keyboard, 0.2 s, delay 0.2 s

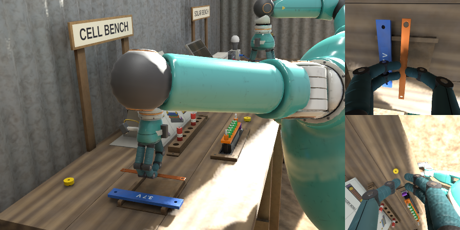R 324 279 1313, 0 100 0, 74 0 -68, 8, tips 0 -13 146, 12 12 147, -12 12 147. L -68 416 788, -3 100 -9, 35 10 93, 7, tips 0 13 129, 12 -11 131, -12 -11 131. Base. Camera 1322, -1 31 95, 100 4 0

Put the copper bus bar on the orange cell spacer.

L> d17 r7 w25 i1 e8 x7
